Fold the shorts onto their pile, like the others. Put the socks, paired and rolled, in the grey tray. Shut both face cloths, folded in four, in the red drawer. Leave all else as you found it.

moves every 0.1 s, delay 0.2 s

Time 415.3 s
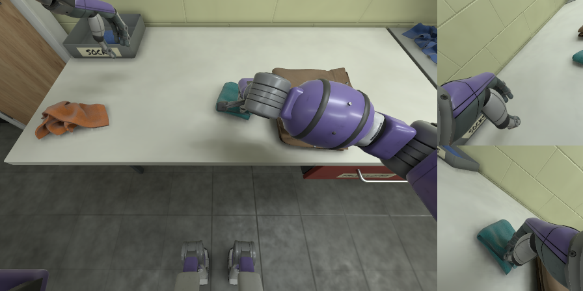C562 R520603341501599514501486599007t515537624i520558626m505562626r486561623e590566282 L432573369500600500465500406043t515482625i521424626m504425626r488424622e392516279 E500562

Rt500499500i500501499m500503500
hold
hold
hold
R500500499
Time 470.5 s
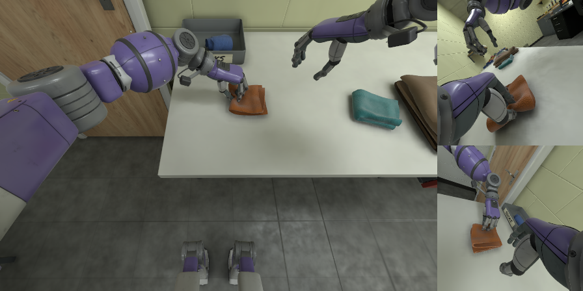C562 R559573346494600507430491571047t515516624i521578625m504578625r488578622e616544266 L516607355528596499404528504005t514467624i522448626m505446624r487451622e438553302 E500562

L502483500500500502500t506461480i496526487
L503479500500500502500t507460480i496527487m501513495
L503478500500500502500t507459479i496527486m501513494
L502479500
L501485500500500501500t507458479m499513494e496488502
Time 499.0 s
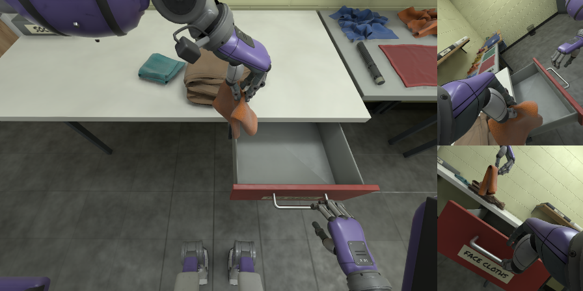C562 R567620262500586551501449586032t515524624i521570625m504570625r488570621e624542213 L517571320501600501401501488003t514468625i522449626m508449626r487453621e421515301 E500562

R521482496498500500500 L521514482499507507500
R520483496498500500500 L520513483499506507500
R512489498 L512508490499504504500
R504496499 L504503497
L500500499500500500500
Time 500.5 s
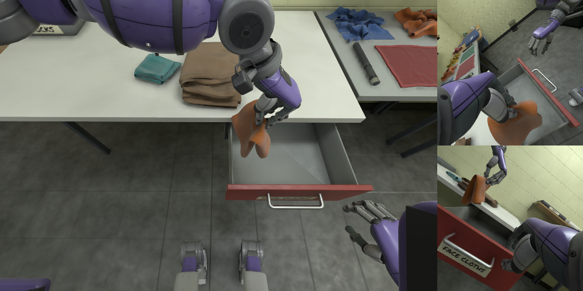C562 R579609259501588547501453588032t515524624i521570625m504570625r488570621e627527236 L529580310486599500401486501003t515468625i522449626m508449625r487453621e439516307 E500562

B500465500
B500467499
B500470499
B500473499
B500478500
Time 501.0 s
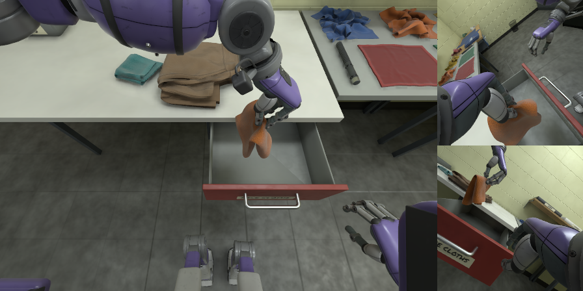C562 R579609259501588547501453588032t515524624i521570625m504570625r488570621e626527236 L528580310486599500401486501003t515468625i522449626m508449625r487453621e438516306 E500562

B500484500
B499491500
hold
hold
hold
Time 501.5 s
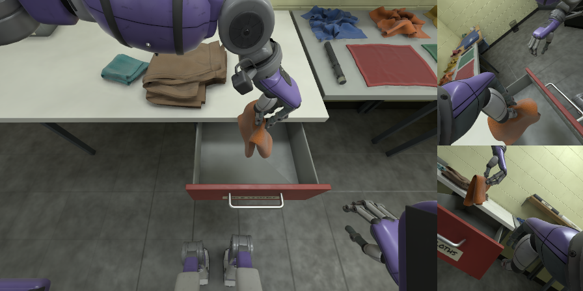C562 R579609259500588547501453588032t515524624i521570625m504570625r488570621e626527236 L528580310486599500401486501003t515468625i522449626m508449625r487453621e438516306 E500562

hold
hold
hold
hold
hold
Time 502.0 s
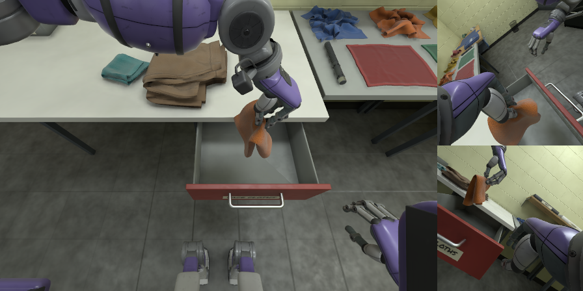C562 R579609259501588547501453588032t515524624i521570625m504570625r488570621e627527236 L529580310486599500401486501003t515468625i522449626m508449625r487453621e438516307 E500562

hold
hold
hold
hold
hold
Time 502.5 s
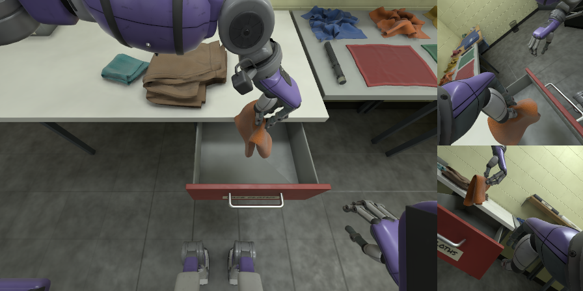C562 R579609259501588547501453588032t515524624i521570625m504570625r488570621e627527236 L529580310486599500401486501003t515468625i522449626m508449625r487453621e439516307 E500562

hold
hold
hold
hold
hold
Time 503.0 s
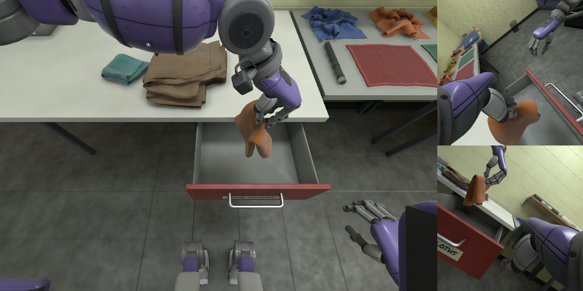C562 R579609259501588547501453588032t515524624i521570625m504570625r488570621e627527236 L529580310486599500401486501003t515468625i522449626m508449625r487453621e439516307 E500562

hold
hold
hold
hold
hold
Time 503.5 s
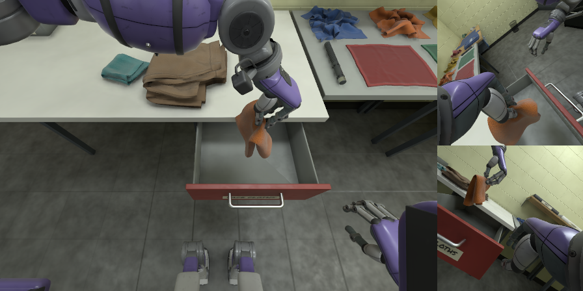C562 R579609259501588547501453588032t515524624i521570625m504570625r488570621e627527236 L529580310486599500401486501003t515468625i522449626m508449625r487453621e439516307 E500562

hold
L499516500500500501500
L498531500500500502500
L497538500500500503500
L497538501e506517502
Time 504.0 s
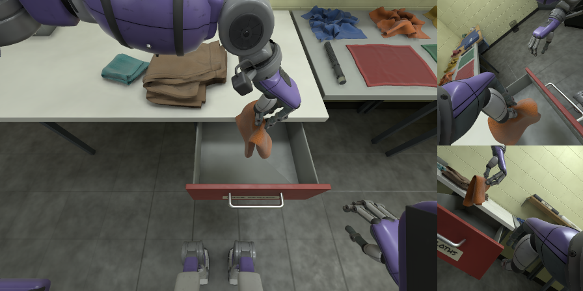C562 R579609259501588547501453588032t515524624i521570625m504570625r488570621e627527236 L528583310486599500401486501003t515468625i522449626m508449625r487453621e439518307 E500562

L497538501500500502500e506517501
L497537500500500503500e507518501
L497537500e507519500
L497538500500500502500
L502534501501500503500
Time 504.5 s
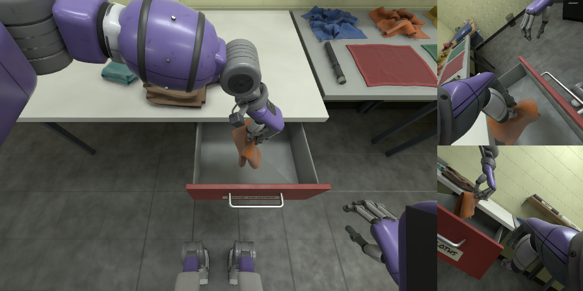C562 R579609259501588547501453588032t515524624i521570625m504570625r488570621e627526236 L527603310481598500402481501003t515468625i522449626m508449625r487453621e442527308 E500562

L508533500500500504500
L515526500500500503500
L518520500
L519517499
L519516500e521511497
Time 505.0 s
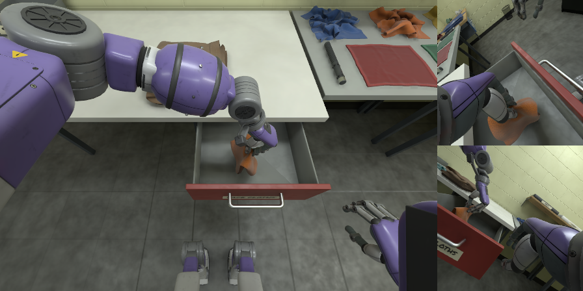C562 R579609259501588547501453588032t515524624i521570625m504570625r488570621e627527236 L529621310476597500403476501004t515468625i522449626m508449625r487453621e450538307 E500562

L519515500501500499500e520510497
L520515500501500498500
L519514500500500498500e514518493
L519514500500500497500e512523491
L519514500e511525489
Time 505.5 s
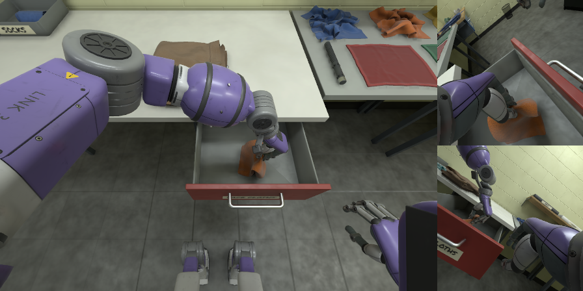C562 R579609259501588547501453588032t515524624i521570625m504570625r488570621e627526236 L540630310477597500403477501004t515468625i522449626m508449625r487453621e461545305 E500562

L518514500501500497500e511525489
L518516500501500496500e510526487
L515518500500500495500e508526486
L515519500500500494500e508526484
L514518500501500494500e508524483
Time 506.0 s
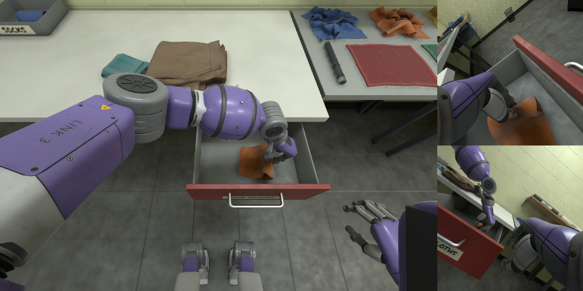C562 R579609259501588547501453588032t515524624i521570625m504570625r488570621e627526237 L550638310482598500402482501003t515468625i522449626m508449625r487453621e467558299 E500562

L514519500501500494500e511523482
L513518500500500495500e512520483
L508511500e508512489
hold
hold
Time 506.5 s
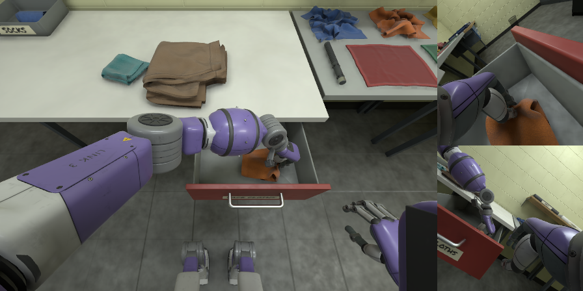C562 R579609259501588547501453588032t515524624i521570625m504570625r488570621e627527236 L558648310492600500400492501003t515467625i522449626m509449626r487453621e473571290 E500562

L500501500
L500501500
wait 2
L501501500500500499500t505463483i497522489m496511494r500498501
L503503500500500498500t502475492i498511495m496505497r500496500
L503503500500500498500t501495499i499493500m498495499r500492500
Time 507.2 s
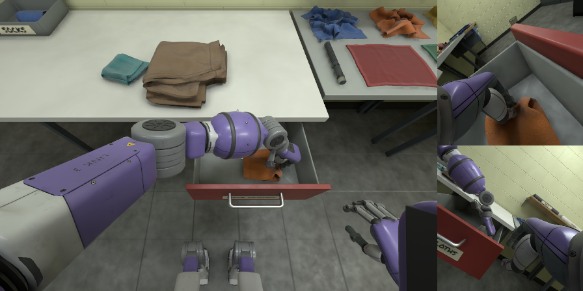C562 R579609259501588547501453588032t515524624i521570625m504570625r488570621e627527236 L559649310493600500400493501003t515467625i522449626m508449626r487453621e474572289 E500562

Lt501505500i500491499m501487500r500481501
Lt502511499i500480499m501484498r500486500
Lt501513499i500482497m500484498
Lt501511499i500489499m500492499r500493499
Lt501507500i500499500m499499501
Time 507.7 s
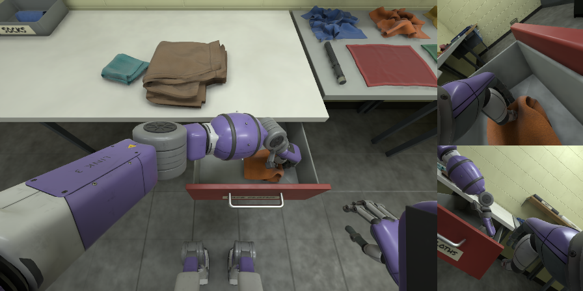C562 R579609259501588547501453588032t515524624i521570625m504570625r488570621e627527236 L560649310494600500400494501024t515472624i521433626m505433625r487436622e474573288 E500562

L501495500500500499500i500504501r500496500
L501487500500500498500i500504501
L500483500500500498500t500499500m500501500
L500482500500500498500t499496501
L501481500500500497500t499495501
